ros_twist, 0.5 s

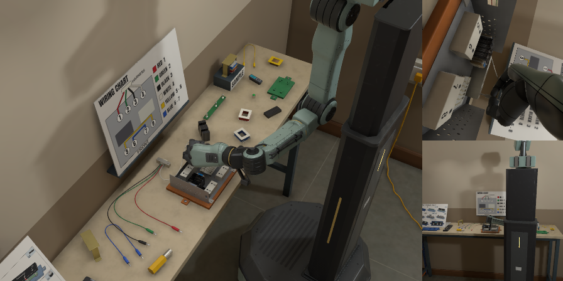R 362 305 84, 76 -51 -40, 58 81 7, 0, tips 22 44 128, 25 65 132, 9 54 76, -13 51 68. Base. Camera -427 1306 1472, 40 -56 -73, -81 -59 0

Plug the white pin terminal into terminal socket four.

twist: {linear: {x: -0.006, y: 0.001, z: -0.003}, angular: {x: 0.00, y: 0.00, z: 0.00}}
gripper: {position: 0.000}
thumb: {thumb_x: -0.002, thumb_y: -0.024, thumb_z: 0.015}
index: {index_x: -0.004, index_y: 0.018, index_z: 0.017}
middle: {middle_x: 0.000, middle_y: 0.002, middle_z: -0.005}
ring: {ring_x: 0.000, ring_y: 0.002, ring_z: -0.005}
cmd_vel: {linear: {x: 0.000, y: 0.000}, angular: {z: 0.000}}
